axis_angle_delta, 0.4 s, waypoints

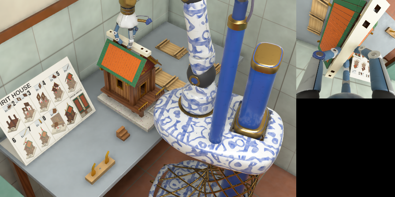R 426 -110 362, 2 4 -100, 30 95 5, 37, tips 0 -22 148, 23 16 148, -24 16 148. Base. Camera -195 1132 1408, 27 -65 -71, -92 -39 0

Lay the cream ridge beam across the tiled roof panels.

position: 0.0 0.0 -0.8; gripper: 2.2; thumb: 0.0 2.2 -1.1; index: -0.8 -1.6 -0.5; middle: 0.8 -1.6 -0.5
